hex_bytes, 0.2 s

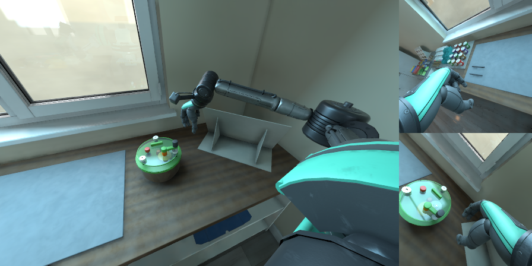R -28 347 493, 5 100 -6, -52 8 85, 46, tips 15 16 124, 24 77 125, 6 77 125, -10 40 66, -21 39 59. L -560 258 -30, 1 100 0, 91 -1 -42, 21, tips 15 -22 125, 15 -72 125, 7 -43 74, -10 -40 66, -22 -39 60. Base. Head -35 35. Camera 610, 2 61 79, 100 -3 0

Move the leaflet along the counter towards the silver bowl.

7587DA7E885F7DE657861800800800800800800800800800800800800800800800800800800800800800C99800800800800800800800800800800800800800800800800800800800800
